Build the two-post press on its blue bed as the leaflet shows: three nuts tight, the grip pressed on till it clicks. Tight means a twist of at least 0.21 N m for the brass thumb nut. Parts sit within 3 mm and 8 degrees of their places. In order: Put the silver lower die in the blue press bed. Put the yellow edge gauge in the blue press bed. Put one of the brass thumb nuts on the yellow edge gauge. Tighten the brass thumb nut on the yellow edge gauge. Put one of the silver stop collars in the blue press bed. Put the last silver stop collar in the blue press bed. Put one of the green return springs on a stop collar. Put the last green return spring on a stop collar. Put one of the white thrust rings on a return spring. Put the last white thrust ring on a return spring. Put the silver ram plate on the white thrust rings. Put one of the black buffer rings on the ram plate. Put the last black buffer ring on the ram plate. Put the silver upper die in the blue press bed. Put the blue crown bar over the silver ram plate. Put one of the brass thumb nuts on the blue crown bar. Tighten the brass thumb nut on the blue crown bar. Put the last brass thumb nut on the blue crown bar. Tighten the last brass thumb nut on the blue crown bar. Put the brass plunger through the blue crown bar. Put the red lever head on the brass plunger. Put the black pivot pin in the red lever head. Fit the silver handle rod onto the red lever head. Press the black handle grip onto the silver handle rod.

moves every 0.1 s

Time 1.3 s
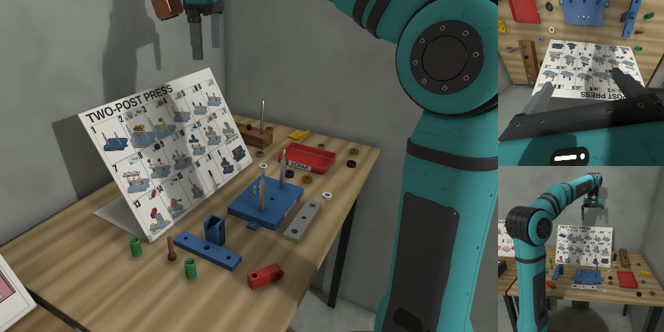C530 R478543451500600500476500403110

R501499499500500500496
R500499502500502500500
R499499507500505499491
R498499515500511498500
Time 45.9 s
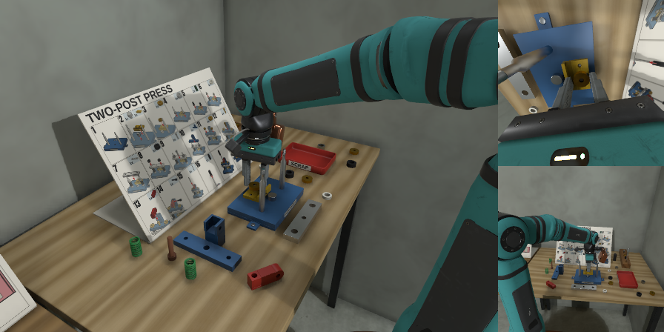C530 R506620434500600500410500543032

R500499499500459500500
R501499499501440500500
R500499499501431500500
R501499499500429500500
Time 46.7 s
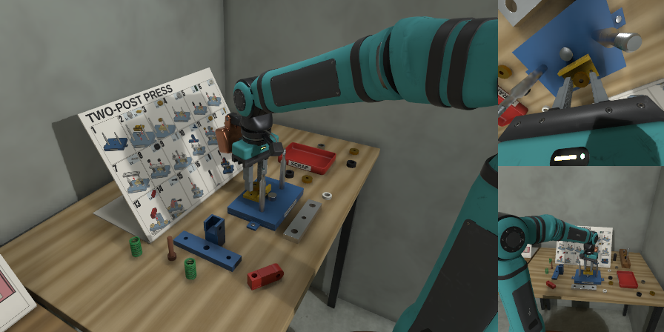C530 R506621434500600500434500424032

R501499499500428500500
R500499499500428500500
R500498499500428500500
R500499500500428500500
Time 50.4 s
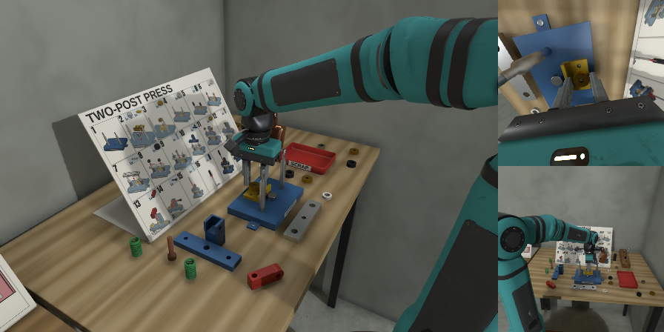C530 R506620434500600500409500541033

R501499499500439500500
R501499499500432500500
R501499500500430500500
R500499500500429500500
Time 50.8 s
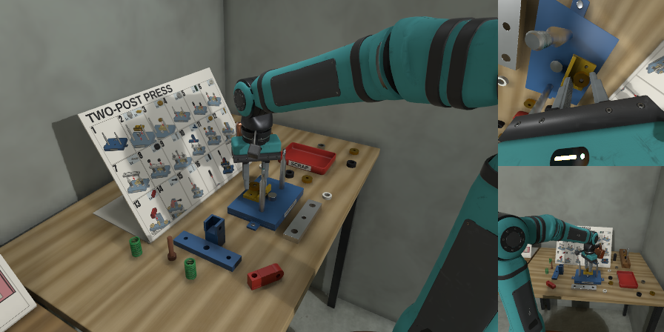C530 R506621434500600500401500484033

R500499499500428500500
R500498499500428501500
R501498499500428501500
R501498499500429501500
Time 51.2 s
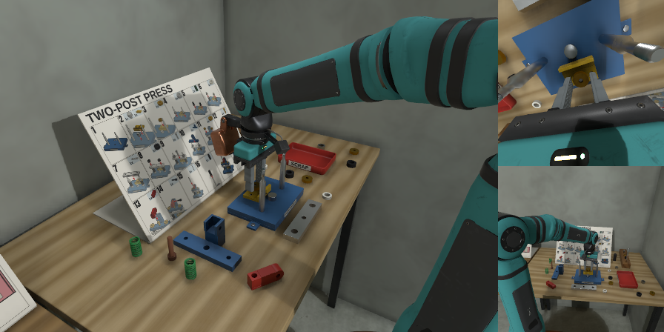C530 R506620434500600500450500414033

R501499499500429500500
R501499499500429500500
R501499499500428500500
R501499499500428500500
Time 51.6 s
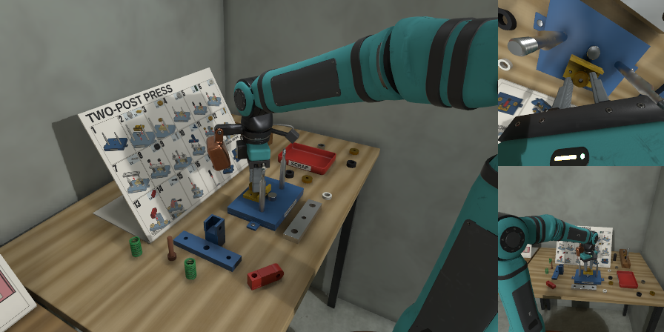C530 R506620434500600500525500403033

R501499499500428500500
R500499499500432500486
R500499500500451500500
R500499500500477500500
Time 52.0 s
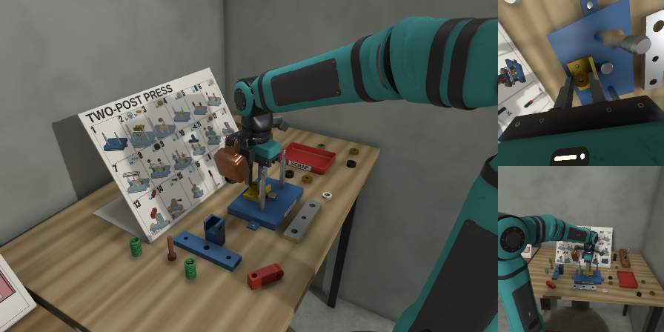C530 R506620434500600500583500445028

R501499499500512500500
R501499499500541500500
R501499499500560500500
R501499499500568500500
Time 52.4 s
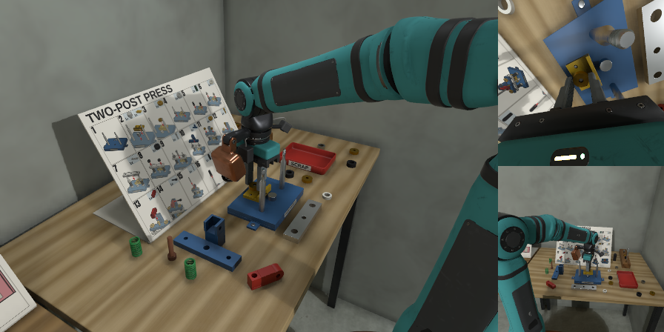C530 R506620434500600500566500425028

R501499499500570500500
R501499499500571500500
R501499499500572500500
R501499499500572500500
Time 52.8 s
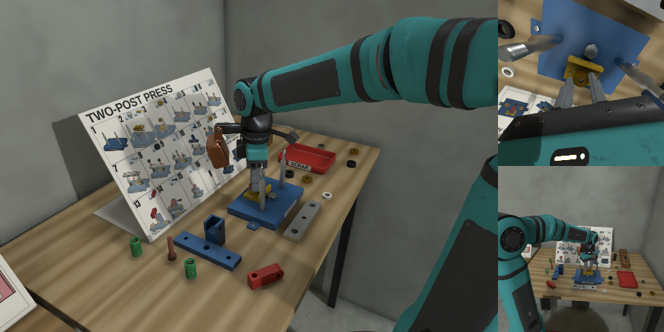C530 R506621434500600500495500400028

R501499499500572500500
R501499499500571500500
R501499499500571500500
R501499499500571501500
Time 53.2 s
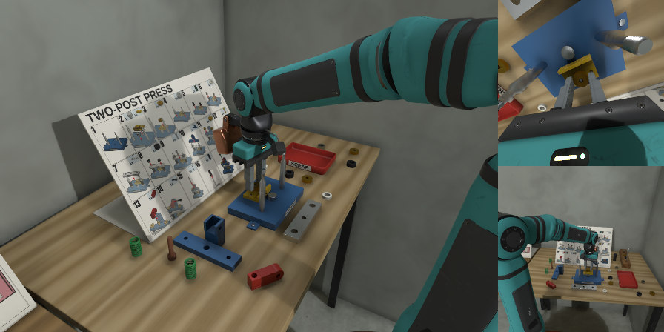C530 R506621434500600500426500433028

R501499499500572501500
R501499499500572501500
R501499499500572500500
R501499499500568500514
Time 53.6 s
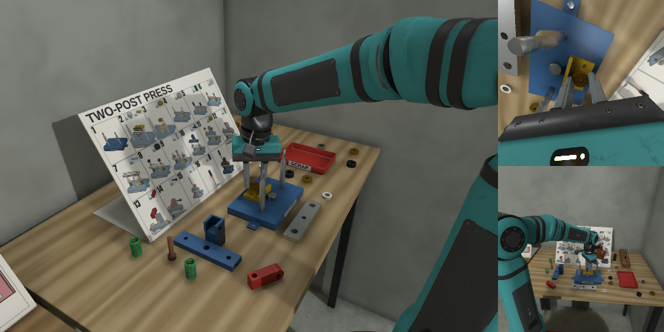C530 R506621434500600500400500495028

R501498499500549500505
R501498499500524500500
R501498499500488500500
R501499499500459500500
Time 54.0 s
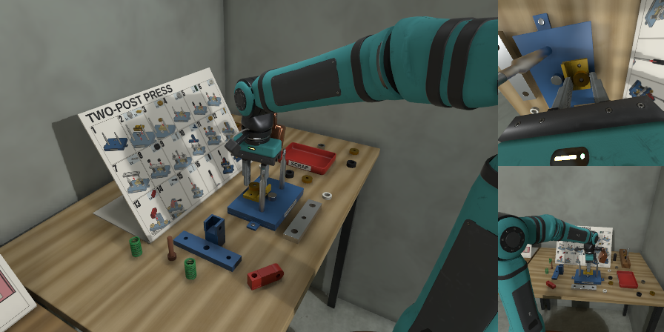C530 R506620434500600500409500541033

R500499499500440500500
R500499499500432500500
R500499499500429500500
R501499499500429500500
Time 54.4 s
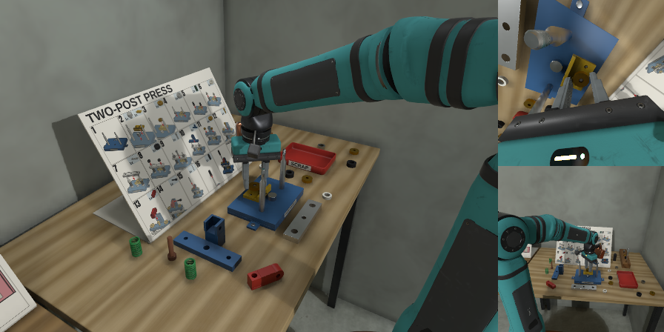C530 R506621434500600500403500474033

R501499499500428500500
R501499499500428500500
R501499499500428501500
R501499499500429501500
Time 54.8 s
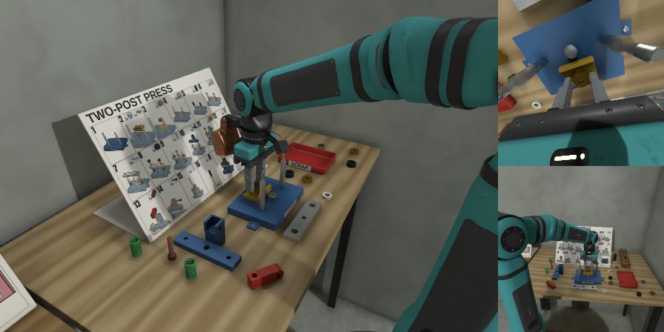C530 R506621434500600500450500413033

R501499500500429501500
R501498500500429500500
R500498499500428500500
R500499499500428500500
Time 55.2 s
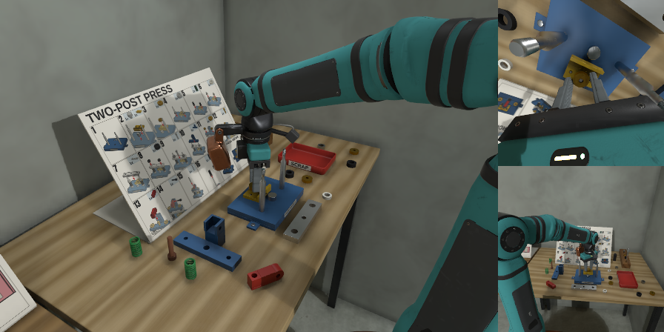C530 R506620434500600500525500403033

R500499499500428500500
R501499499500432500486
R501499499500451500500
R501499499500477500500
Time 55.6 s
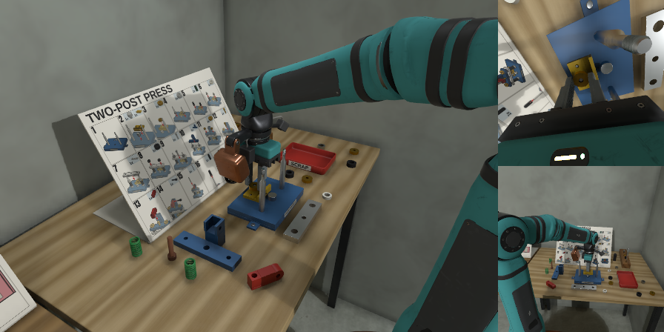C530 R506621434500600500583500445027

R501499499500512500500
R501499499500541500500
R501499499500560500490
R501499499500568500500
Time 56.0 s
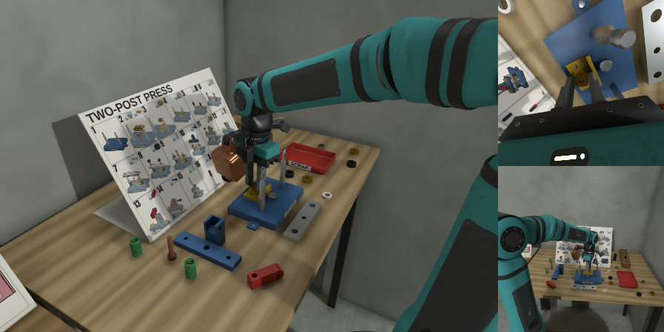C530 R506621434500600500566500425027

R501499499500571500500
R501499499500571500500
R501499499500572500500
R501499499500571500500
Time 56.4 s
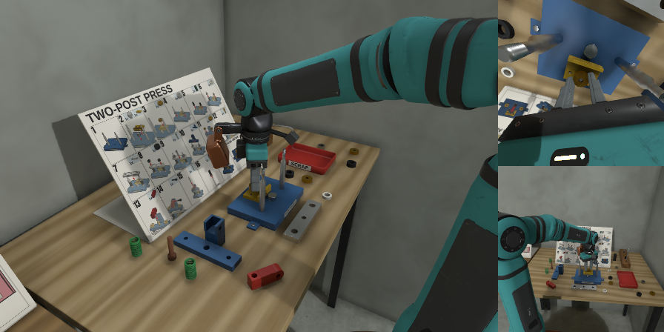C530 R506621434500600500495500400027

R501499499500572500500
R501499499500571500500
R501498499500572500500
R501498499500572500500
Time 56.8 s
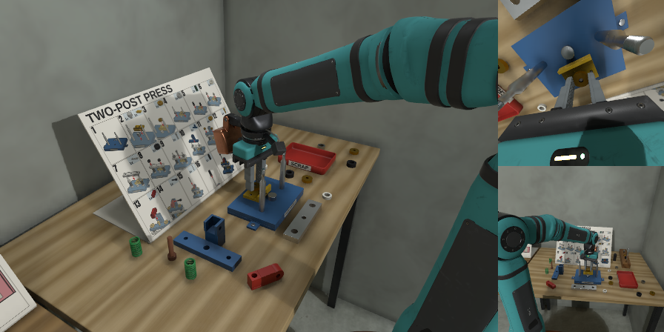C530 R506621434500600500426500433027

R501498499500572500500
R501498499500571500500
R501498499500571500500
R501498499500568500500
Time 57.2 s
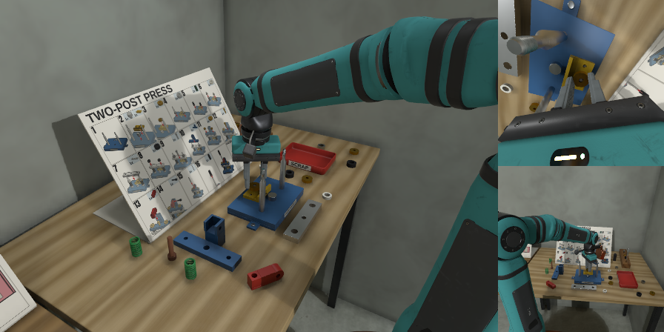C530 R506621434500600500400500504027

R501498499500550500500
R501498499500529500500
hold
hold
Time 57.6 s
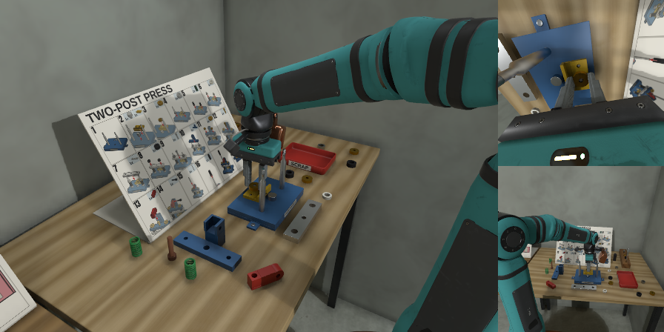C530 R506621434500600500411500546027

hold
hold
R501498499500499500514
R501498499500495500506
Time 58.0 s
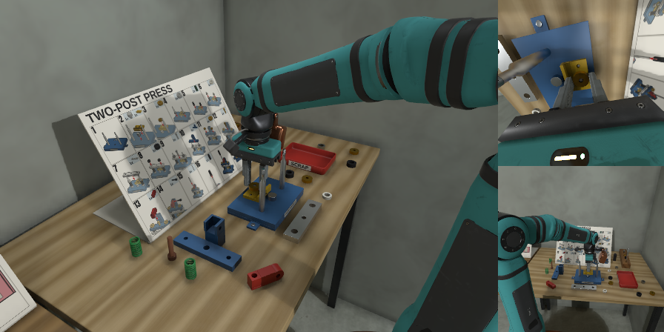C530 R506621434500600500411500547040

R501498499500476500500
R501499499500456500500
R501499499500439500500
R501499499500431500500
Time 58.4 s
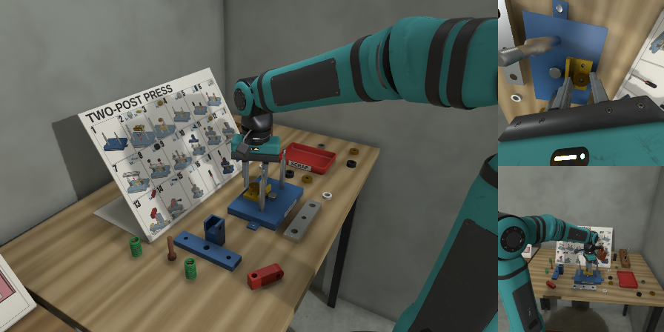C530 R506620434500600500401500512033

R501499499500429500500
R500499499500428500500
R500499499500428501500
R500499499500428501500
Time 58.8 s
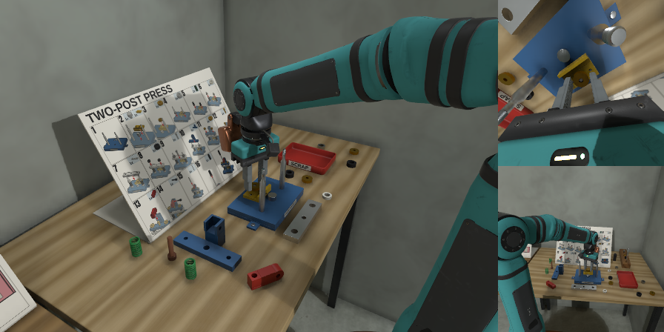C530 R506621434500600500421500439033

R501499499500428501500
R501499499500428500500
R501499499500428500500
R501499499500428500500
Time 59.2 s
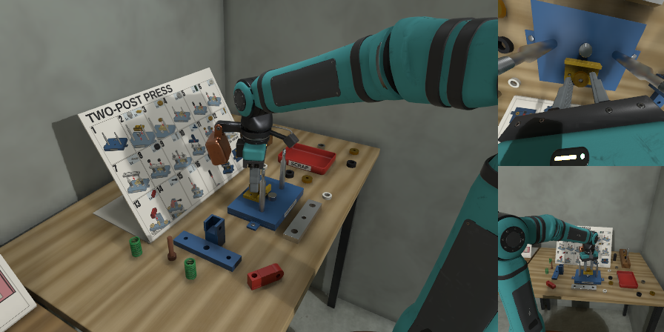C530 R506621434500600500497500400033

R501498499500428500500
R501498499500427500500
R500499499500427500500
R500499500500431500486
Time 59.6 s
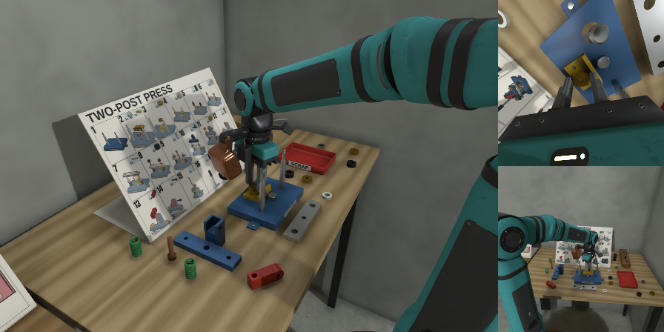C530 R506620434500600500569500428033

R500499500500451500500
R501499499500477500500
R501499499500512500500
R501499499500541500500
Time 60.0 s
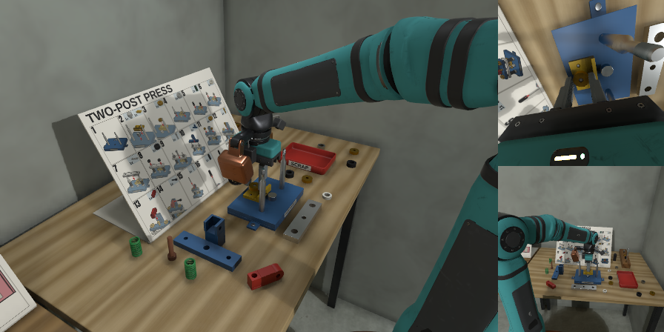C530 R506620434500600500583500445028

R501499499500560500500
R501499499500568500500
R501499499500571500500
R501499499500572500500
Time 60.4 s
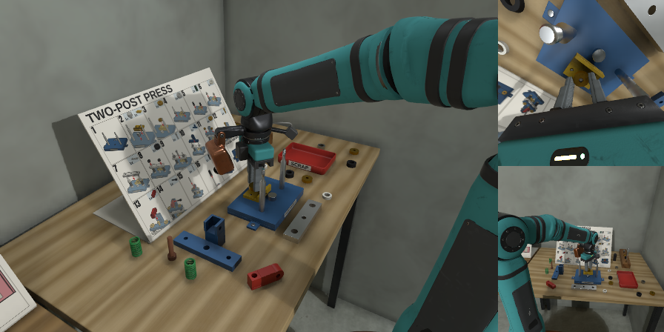C530 R506621434500600500526500403028

R501499499500572500500
R501499499500572500500
R501499499500572500500
R501499499500572500500
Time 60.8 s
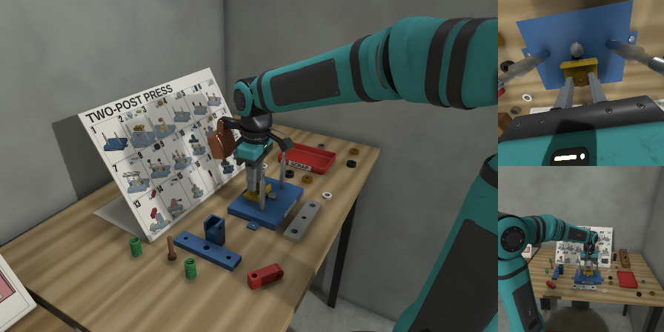C530 R506621434500600500450500414028

R501499499500572500500
R501499499500573501500
R501499499500573501500
R501499499500573500500
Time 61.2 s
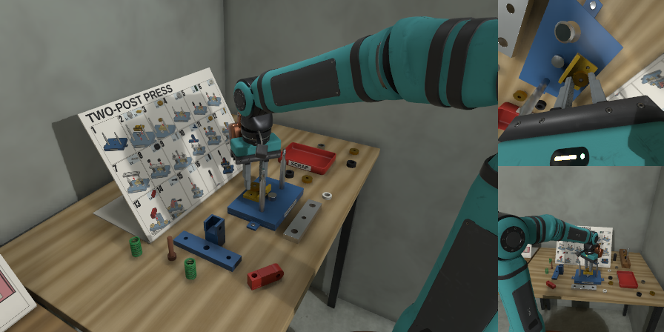C530 R506621434500600500403500475028

R501498499500572500500
R501498499500568500515
R501498499500549500505
R501499499500524500500
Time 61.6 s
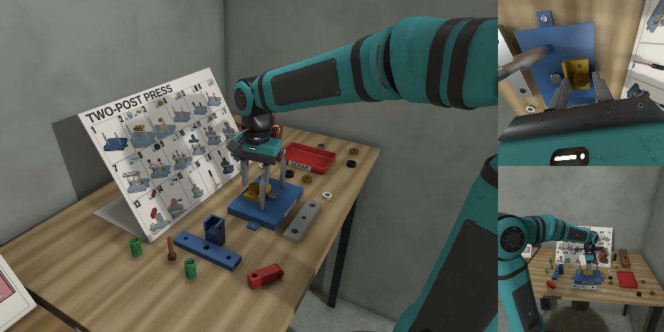C530 R506620434500600500409500541033

R501499499500488500500
R501499499500459500500
R501499499500440500500
R500499499500431500500
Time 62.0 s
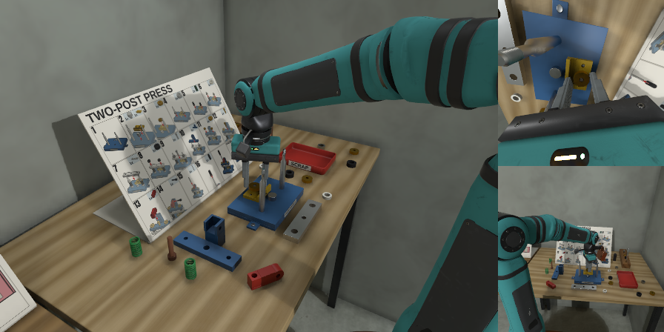C530 R506621434500600500400500503033

R500499499500429500500
R500499499500428500500
R501499499500428500500
R501499499500428501500
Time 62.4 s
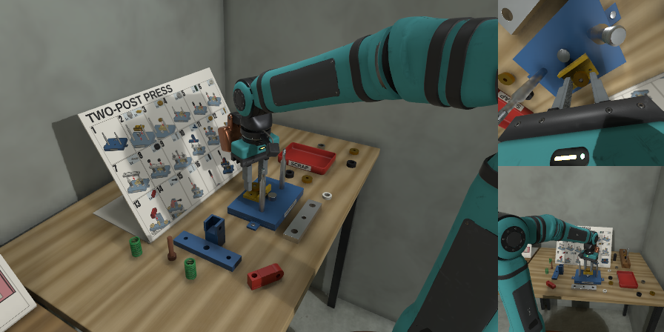C530 R506621434501600500427500431033

R501498499500428501500
R501498499500428501500
R501498499500427500500
R501499499500427500500
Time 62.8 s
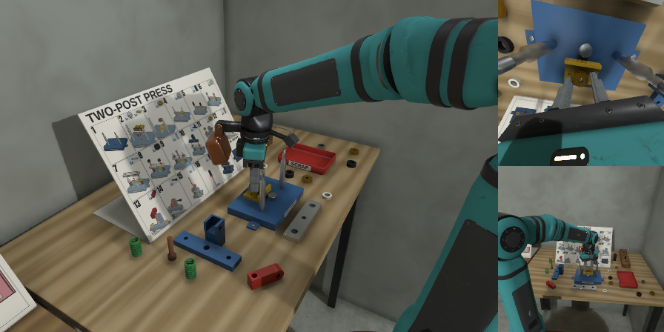C530 R506620434500600500498500400033

R500499499500428500500
R500499500500428500500
R500499500500428500500
R501499499500432500486
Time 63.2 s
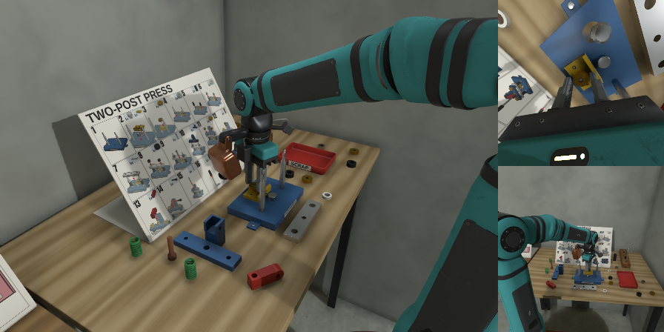C530 R506620434500600500569500428033

R501499499500451500500
R501499499500476500500
R501499499500512500500
R501499499500541500500
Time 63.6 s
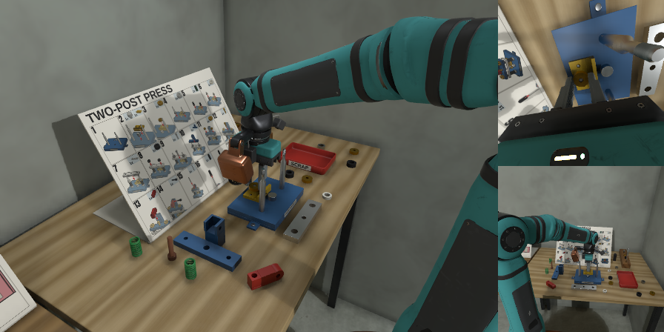C530 R506621434500600500584500445027

R501499499500560500500
R501499499500569500490
R501499499500571500500
R501499499500572500500
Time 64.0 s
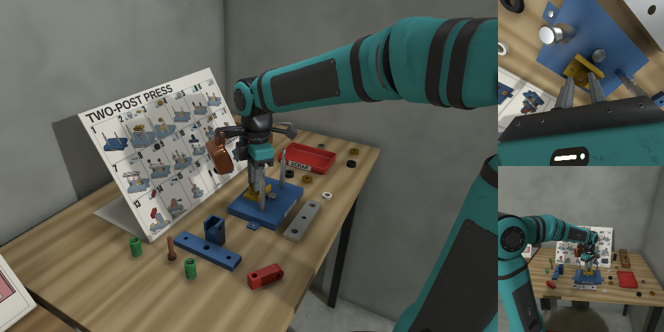C530 R506621434500600500526500403027

R501499499500572500500
R501499499500572500500
R501499499500572500500
R501499499500572500500
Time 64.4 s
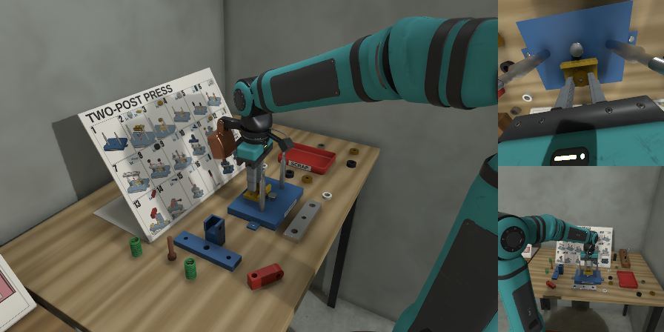C530 R506621434500600500458500409027

R501499499500572500500
R501498499500572500500
R501498499500572500500
R501498499500572500500
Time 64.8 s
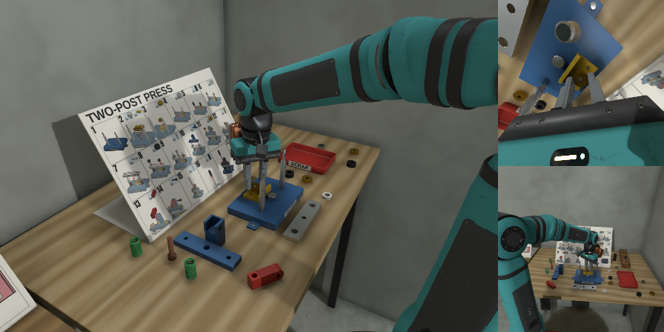C530 R506621434500600500403500475027

R501498499500573500500
R501498499500569500500
R501498499500551500500
hold
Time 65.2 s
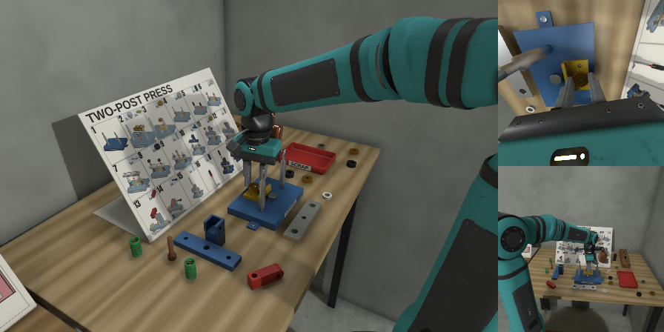C530 R506621434500600500409500542027

hold
hold
hold
hold
R501498499500499500514
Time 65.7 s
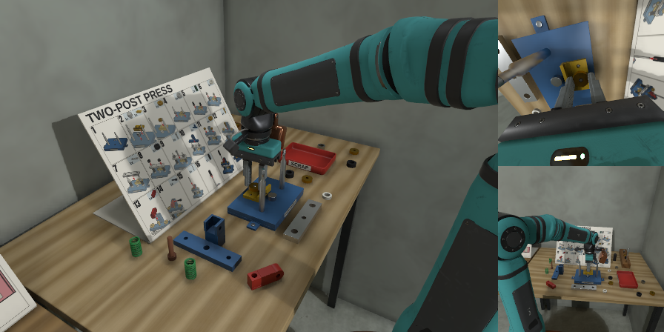C530 R506621434500600500412500547027

R501498499500495500506
R501498499500476500500
R501499499500455500500
R501499499500438500500
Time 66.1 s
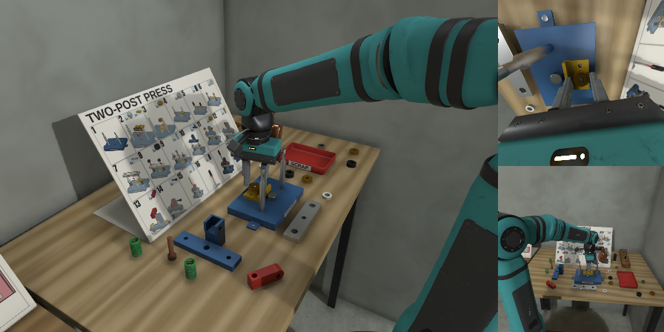C530 R506620434500600500404500529033

R501499499501431500500
R501499499501429500500
R500499499500428500500
R500499499500428500500
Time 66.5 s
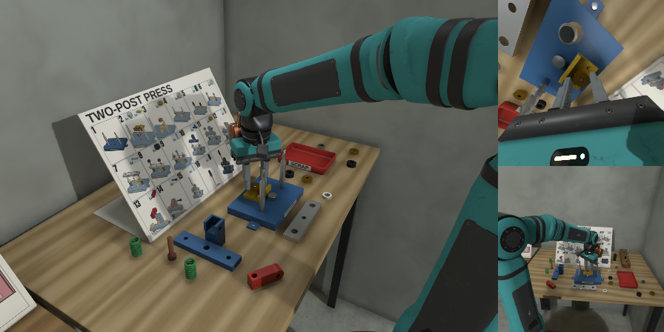C530 R506621434500600500411500455033

R500499499500428500500
R501499499500428501500
R501499499500428500500
R501499499500427500500
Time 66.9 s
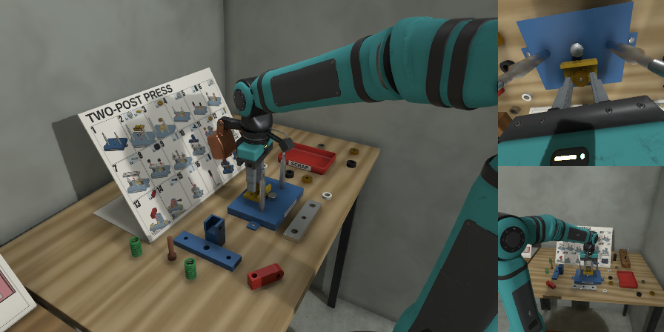C530 R506621434500600500469500405033

R501499499500427500500
R501498499499427500500
R501498500499428500500
R500499500500428500500
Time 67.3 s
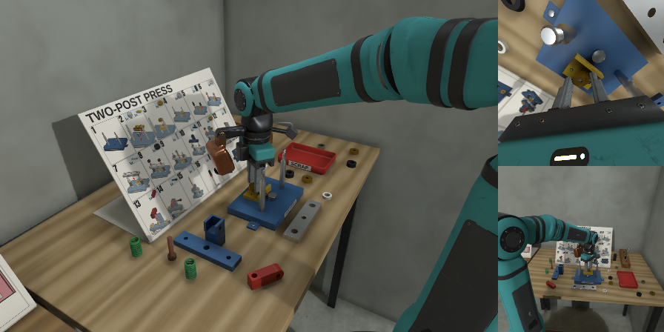C530 R506620434500600500546500411033

R500499500500432500486
R501499499500451500500
R501499498500476500500
R501499498500512500500
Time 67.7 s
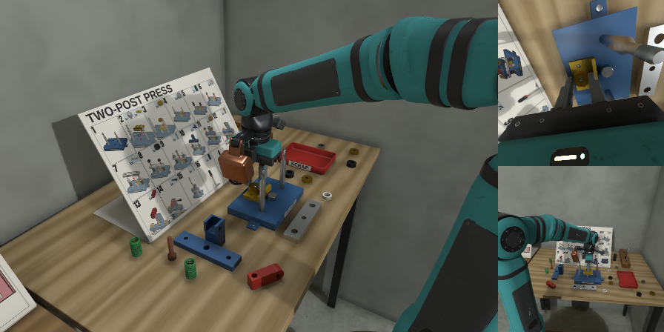C530 R506621434500600500588500452027

R501499498500541500500
R501499498500561500500
R501499498500570500500
R501499498500572500500
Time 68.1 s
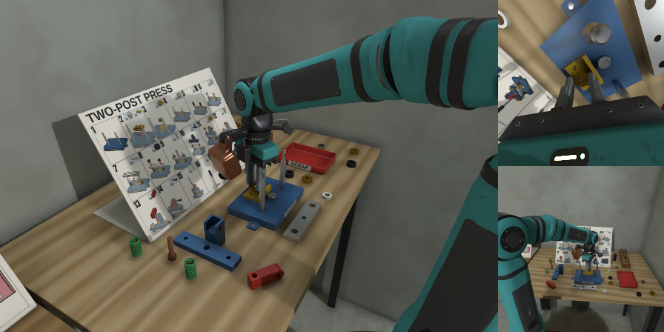C530 R506621434500600500562500421027

R501499499500573500500
R501499499500573500500
R501499499500574500500
R500498499500573501500
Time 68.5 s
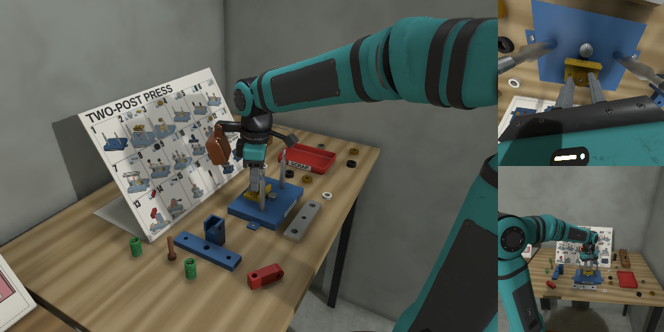C530 R506621434500600500478500403027

R500498499500573500500
R500498499500572500500
R501498499500572500500
R501498499501572500500
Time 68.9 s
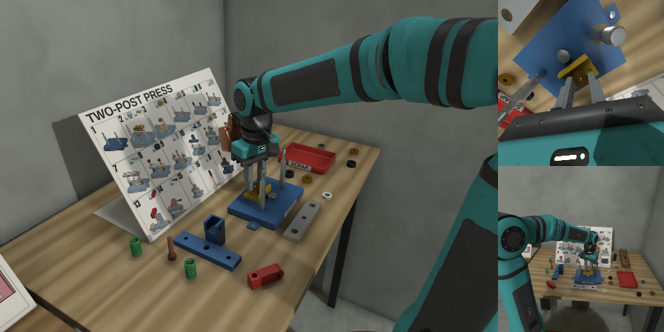C530 R506621434500600500415500447027

R501498499501573500500
R501498499500573500500
R501498499500569500500
R501498499500550500500
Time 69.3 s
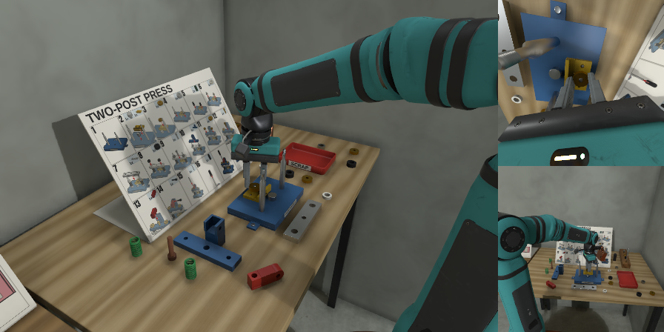C530 R506621434500600500403500523027

R501498499500529500500
hold
hold
hold
